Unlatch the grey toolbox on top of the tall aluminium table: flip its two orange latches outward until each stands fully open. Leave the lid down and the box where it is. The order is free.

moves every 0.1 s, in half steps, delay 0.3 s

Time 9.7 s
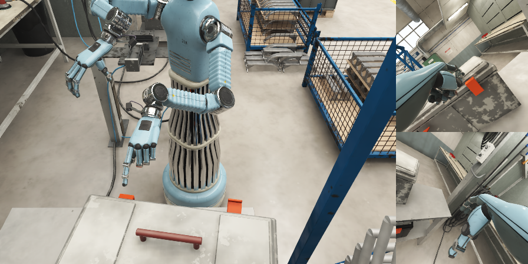C543 R406651475500600500430500429108t516523626i525655627m507655627r489656622l472656603e398613570 L454680403497597474514526596000t535382586i532334627m506437569r491442564l479442556e522676486

L498564476
L498568482
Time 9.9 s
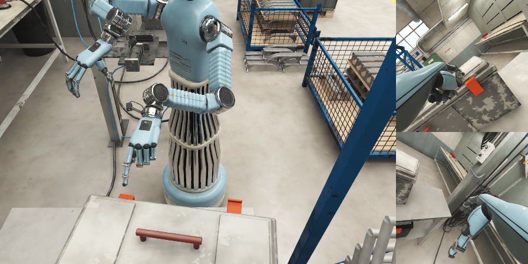C543 R406651475500600500430500429108t516523626i525655627m507655627r489656622l472656603e398613570 L454680403496597474514526596000t535382586i532334627m506437569r491442564l479442556e522676486

L500550496
L503532510
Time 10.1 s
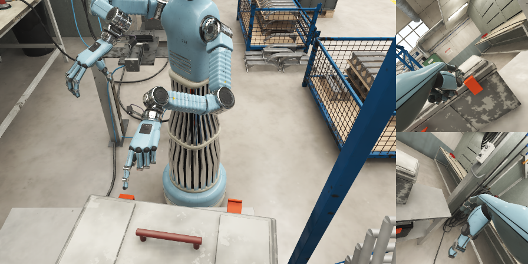C543 R406651475500600500430500429108t516523626i525655627m507655627r489656622l472656603e398613570 L454684401497597475514526596000t535382586i532333627m506437569r491442564l479442556e522677486

L503526516i500504503
L502518518i500506504
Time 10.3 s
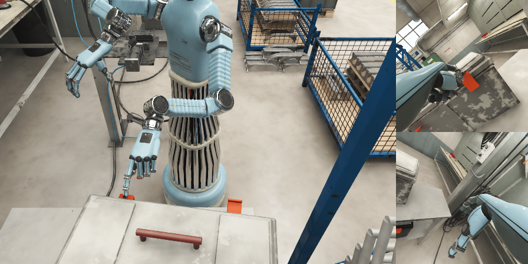C543 R406651475500600500430500429108t516523626i525655627m507655627r489656622l472656603e398613570 L454690399496596474514527595000t535382586i532331625m506437569r491442564l479442556e521679487

L504512523
L505504527
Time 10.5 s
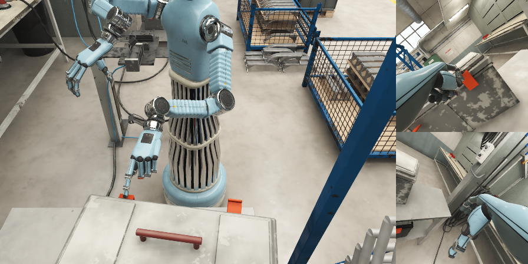C543 R406651475500600500430500429108t516523626i525655627m507655627r489656622l472656603e398613570 L454691400495596472514528595000t535382586i532326622m506437569r491442564l479442556e522681489

L504496529i499513508
L503490527
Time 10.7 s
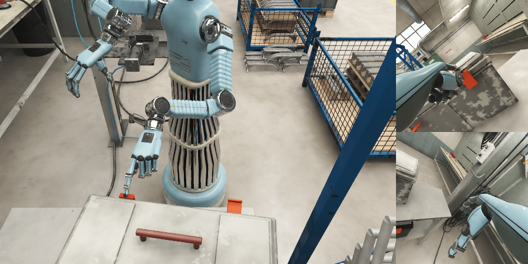C543 R406651475500600500430500429108t516523626i525655627m507655627r489656622l472656603e398613570 L454692402495596472514529595000t535382586i533324621m506437569r491442564l479442556e523682489

L503484520i499511506
L502474507i500506504
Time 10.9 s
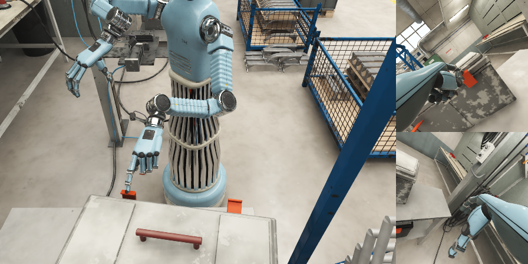C543 R406651475500600500430500429108t516523626i525655627m507655627r489656622l472656603e398613570 L455691405495596472514528595000t535382586i532328623m506437569r491442564l479442556e524683490

L499470491i500498499
L496484475i500494497
